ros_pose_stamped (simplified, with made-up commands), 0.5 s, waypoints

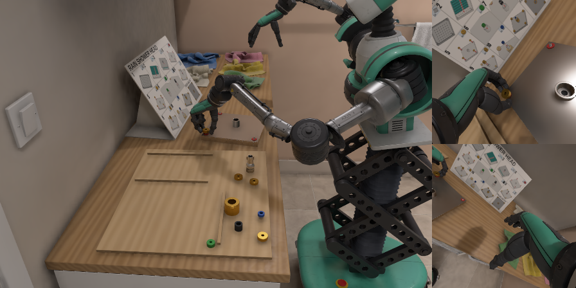R 399 -327 239, 0 0 -100, 100 0 0, 96, tips 15 -12 123, 21 106 124, 4 106 125, -13 107 122, -28 104 102. L 606 44 38, 0 -1 -100, -87 50 0, 24, tips 15 -27 124, 23 -66 125, 6 -66 125, -10 -43 56, -22 -42 51. Base. Camera 446 1185 625, 10 -87 -49, -100 -10 -3
right_pose: {position: {x: 0.3994, y: -0.3274, z: 0.2389}, orientation: {x: -0.707, y: -0.707, z: 0.000, w: 0.002}}
right_gripper: {position: 0.0960}
right_thumb: {thumb_x: 0.0150, thumb_y: -0.0120, thumb_z: 0.1231}
right_index: {index_x: 0.0211, index_y: 0.1057, index_z: 0.1242}
right_middle: {middle_x: 0.0040, middle_y: 0.1063, middle_z: 0.1253}
right_ring: {ring_x: -0.0125, ring_y: 0.1067, ring_z: 0.1216}
right_little: {little_x: -0.0281, little_y: 0.1044, little_z: 0.1022}
left_pose: {position: {x: 0.6057, y: 0.0440, z: 0.0382}, orientation: {x: 0.501, y: -0.865, z: 0.001, w: 0.003}}
left_gripper: {position: 0.0244}
left_thumb: {thumb_x: 0.0153, thumb_y: -0.0267, thumb_z: 0.1244}
left_index: {index_x: 0.0234, index_y: -0.0663, index_z: 0.1251}
left_middle: {middle_x: 0.0056, middle_y: -0.0659, middle_z: 0.1252}
left_ring: {ring_x: -0.0105, ring_y: -0.0430, ring_z: 0.0557}
left_little: {little_x: -0.0220, little_y: -0.0418, little_z: 0.0506}
base: {forward: 0.0000, left: 0.0000, turn_left: 0.000}

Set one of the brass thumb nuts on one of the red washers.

right_pose: {position: {x: 0.3996, y: -0.3277, z: 0.2387}, orientation: {x: -0.707, y: -0.707, z: 0.000, w: 0.002}}
left_pose: {position: {x: 0.6066, y: 0.0435, z: 0.0389}, orientation: {x: 0.834, y: -0.551, z: 0.003, w: 0.002}}
left_gripper: {position: 0.0025}
left_thumb: {thumb_x: 0.0169, thumb_y: -0.0474, thumb_z: 0.1184}
left_index: {index_x: 0.0224, index_y: -0.0581, index_z: 0.1230}
left_middle: {middle_x: 0.0056, middle_y: -0.0569, middle_z: 0.1217}
left_ring: {ring_x: -0.0103, ring_y: -0.0406, ring_z: 0.0631}
left_little: {little_x: -0.0212, little_y: -0.0394, little_z: 0.0576}
base: {forward: 0.0001, left: -0.0001, turn_left: 0.000}
